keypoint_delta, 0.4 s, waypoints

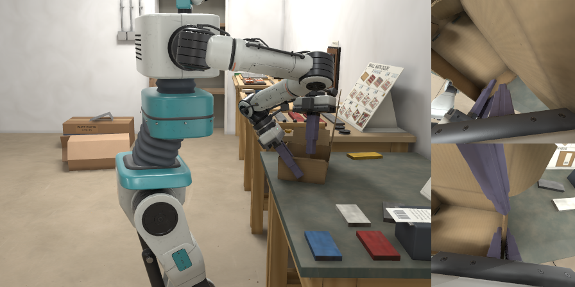R 262 414 1345, 59 79 -17, -28 0 -96, 10. L 296 342 1347, -8 96 -28, 70 -14 -70, 0. Base. Camera 1225, 0 23 97, 100 0 0

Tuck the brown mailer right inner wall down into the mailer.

R500500501503500508497500489 L499525497501499500501499499 B500500500
